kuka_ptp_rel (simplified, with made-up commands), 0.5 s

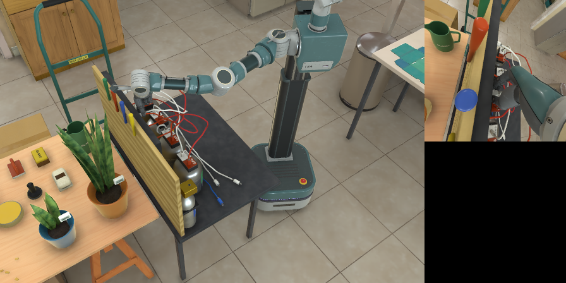R joints 85 48 66 39 -87 -103 86, 287 -765 1078, 27 2 -96, -96 -11 -27, 9, tips 7 35 124, 24 54 127, 6 64 127, -10 43 56, -22 42 51. Torso joints 736. Base. Camera 1500 -565 2334, -64 5 -77, 7 100 1

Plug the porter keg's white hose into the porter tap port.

PTP_REL {A1 -0.70, A2 -1.23, A3 0.15, A4 2.42, A5 0.01, A6 -0.25, A7 -1.07}
GRIP(0.0)
